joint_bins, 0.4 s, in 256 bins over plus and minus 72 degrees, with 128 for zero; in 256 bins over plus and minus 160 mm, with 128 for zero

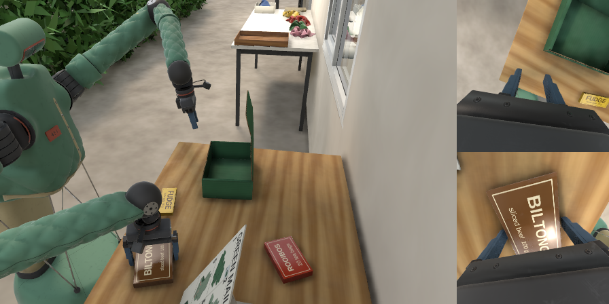R joints 102 79 -101 118 -88 89 -63, 625 -484 15, 0 0 -100, -98 -21 0, 110. L joints 128 35 -117 120 103 -71 83, 668 74 148, 21 2 -98, 10 -99 0, 45. Torso joints 465. Base. Camera 865 -1099 753, -5 85 -53, 100 5 0

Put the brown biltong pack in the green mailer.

128 128 128 128 128 128 128 204 128 128 128 128 128 128 128 105 128 128 128 128
